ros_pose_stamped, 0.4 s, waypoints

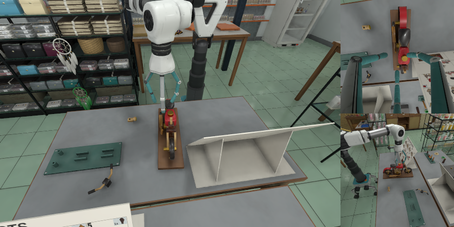R 696 -380 1023, 0 0 -100, 61 79 0, 65, tips 0 -39 199, 34 20 200, -34 19 200. Base. Camera 1154 -423 1411, -71 11 -69, 15 99 0
pose: {position: {x: 0.6962, y: -0.3795, z: 1.0227}, orientation: {x: 0.321, y: 0.947, z: 0.001, w: 0.002}}
gripper: {position: 0.0653}
thumb: {thumb_x: 0.0000, thumb_y: -0.0394, thumb_z: 0.1994}
index: {index_x: 0.0336, index_y: 0.0195, index_z: 0.1996}
middle: {middle_x: -0.0338, middle_y: 0.0193, middle_z: 0.1999}
base: {forward: 0.0000, left: 0.0000, turn_left: 0.000}

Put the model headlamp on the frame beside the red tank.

pose: {position: {x: 0.6523, y: -0.4429, z: 1.0234}, orientation: {x: 0.689, y: 0.725, z: -0.001, w: 0.001}}
gripper: {position: 0.0660}
thumb: {thumb_x: 0.0000, thumb_y: -0.0388, thumb_z: 0.1996}
index: {index_x: 0.0338, index_y: 0.0199, index_z: 0.1996}
middle: {middle_x: -0.0342, middle_y: 0.0194, middle_z: 0.2000}
base: {forward: 0.0000, left: -0.0001, turn_left: 0.000}
